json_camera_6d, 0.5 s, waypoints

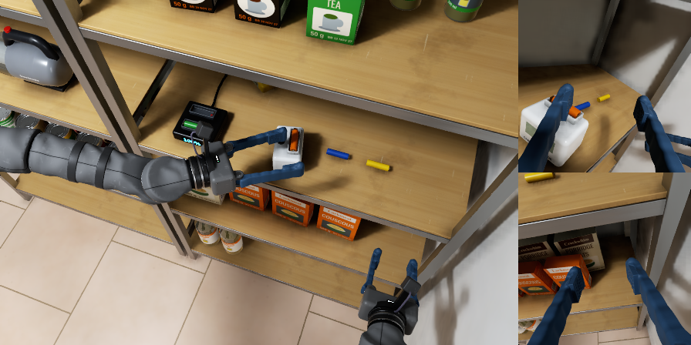R 283 190 963, 32 -48 82, 94 28 -20, 57. L 56 -40 897, 96 -22 19, 30 72 -63, 82. Camera 1722, -4 -49 -87
{"right": {"position": [0.283, 0.190, 0.963], "rotation": [0.135, -0.833, -0.537, 0.938, 0.282, -0.201], "gripper": 0.057}, "left": {"position": [0.056, -0.040, 0.897], "rotation": [0.001, -0.655, -0.756, 0.295, 0.722, -0.625], "gripper": 0.082}}

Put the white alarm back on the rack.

{"right": {"position": [0.283, 0.190, 0.963], "rotation": [0.135, -0.833, -0.537, 0.938, 0.282, -0.201], "gripper": 0.057}, "left": {"position": [0.052, -0.010, 0.904], "rotation": [-0.084, -0.784, -0.615, 0.786, 0.327, -0.525], "gripper": 0.082}}
